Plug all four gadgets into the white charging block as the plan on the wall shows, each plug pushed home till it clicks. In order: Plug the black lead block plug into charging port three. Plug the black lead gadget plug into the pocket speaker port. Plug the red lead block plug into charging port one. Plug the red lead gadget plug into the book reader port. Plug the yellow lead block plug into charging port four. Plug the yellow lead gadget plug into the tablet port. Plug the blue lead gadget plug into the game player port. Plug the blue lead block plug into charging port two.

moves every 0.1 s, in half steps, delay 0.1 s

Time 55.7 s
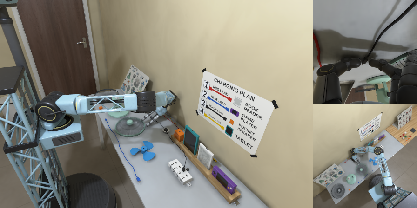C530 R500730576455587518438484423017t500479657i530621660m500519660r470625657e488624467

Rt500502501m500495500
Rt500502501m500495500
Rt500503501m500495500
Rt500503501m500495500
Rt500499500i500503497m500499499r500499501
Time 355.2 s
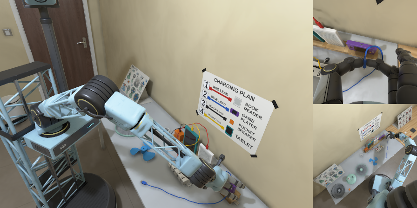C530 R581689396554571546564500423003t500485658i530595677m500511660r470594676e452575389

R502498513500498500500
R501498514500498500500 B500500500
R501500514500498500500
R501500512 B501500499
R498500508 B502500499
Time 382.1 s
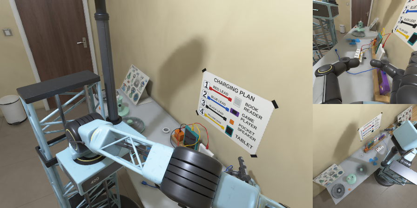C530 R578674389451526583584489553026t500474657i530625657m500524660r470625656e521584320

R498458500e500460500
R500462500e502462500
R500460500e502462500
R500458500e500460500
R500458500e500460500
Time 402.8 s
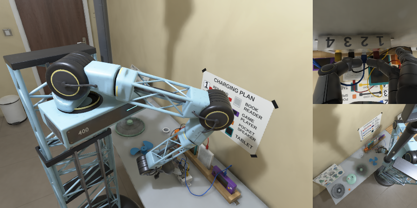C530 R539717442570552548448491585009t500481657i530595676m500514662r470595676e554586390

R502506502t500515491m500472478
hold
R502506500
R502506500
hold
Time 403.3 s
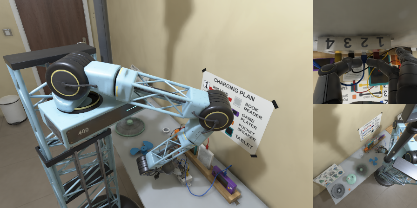C530 R539718442570552549448491585009t500481657i530595676m500514662r470595676e553587390

hold
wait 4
R500506500
hold
R498506500
R498508500
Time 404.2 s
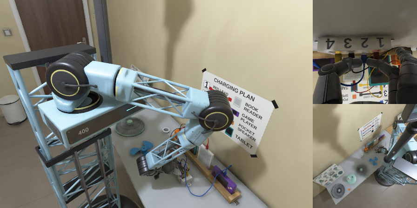C530 R539718442570552549448491585009t500481657i530595676m500514661r470595676e553587390

hold
R500510500
hold
R500510500
hold
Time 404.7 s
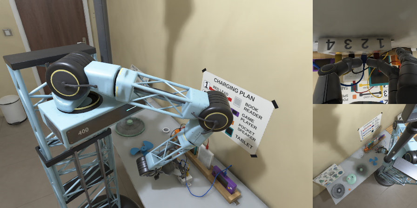C530 R539719442571551549448491585009t500481657i530595676m500513661r470595676e553588390

R500510500
Re498506492
R500512500
hold
R500510502
hold
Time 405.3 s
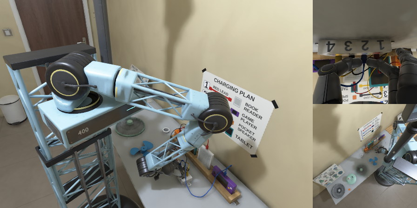C530 R539720442571552549448491585009t500481657i530595676m500513661r470595676e553589389

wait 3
R500504502t500508496m500485491
R500502502t500500499m500499500
Rt500499500m500501500
R500500500t500499500
Rt500498500m500502500
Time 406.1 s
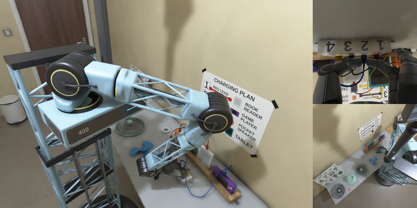C530 R539720442570552549448491585010t500480657i530595676m500513661r470595676e553589389

Rm500502500
R498500500t500496500m500503500
R494500498t500496501
R488498492t500496501
R480496489t500500501i500511494m500502500r500511494
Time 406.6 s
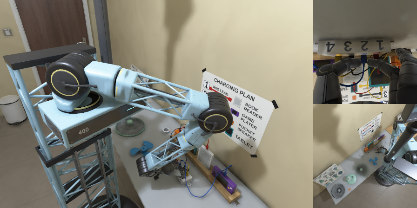C530 R538720442570552549448491585017t500477657i530595676m500517661r470595676e553589389

R474494485t500502500i500519489m500502499r500517491
R472492485t500504500i500520488m500501499r500519488
R478492487i500518488r500516489
R484494490i500511492r500513490
R492496496i500507494r500509493
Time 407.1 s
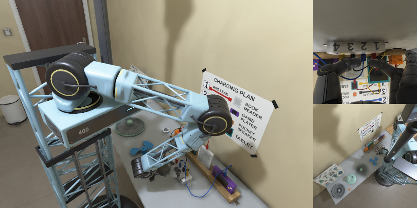C530 R532718438570552549448491585016t500479658i530620661m500518660r470617663e552590387

hold
hold
Rr500501499
Ri500501499r500501499
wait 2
R486480490t500496500m500504500
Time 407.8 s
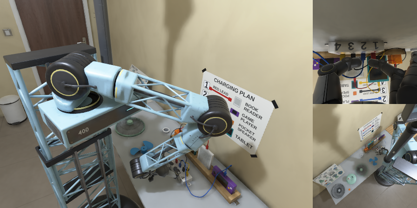C530 R531717438570552549448491585015t500480658i530625657m500518660r470624657e552591387

R471456483t500493500m500507500
R469430479498502500500t500490500m500510500
R475414477496502498500t500488502m500511500
R485406480496500496500t500488502m500511502
R494408484496500496500t500488507m500511507e510428490
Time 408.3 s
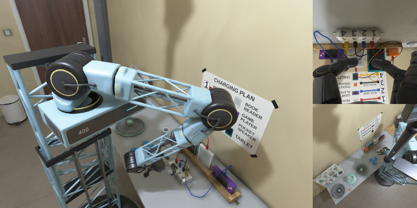C530 R525698432571553547448493585041t500467659i530625657m500532661r470624657e555578385

R498420486496500496500t500492507m500509509e506436490
R500434488496500496500m500505506
R500452492
R500468496498500498500
R500484498
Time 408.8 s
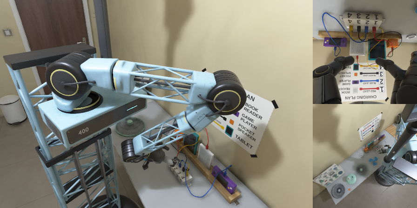C530 R525682430572553545448497585059t500458667i530625657m500540669r470625657e556564384

R500494500
Rt500499500
hold
hold
hold
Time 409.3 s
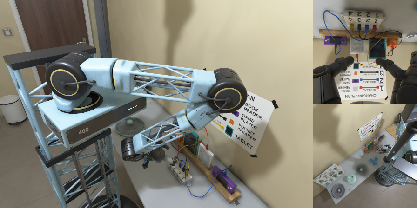C530 R525682430572553545448497586059t500458667i530625657m500540669r470625657e556564384

hold
hold
hold
hold
hold
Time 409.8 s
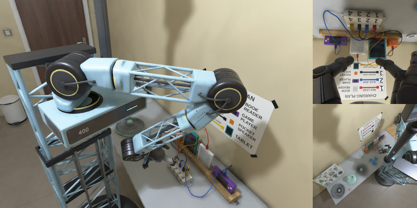C530 R525682430572553545448497586059t500457667i530625657m500540669r470625657e556564384

done
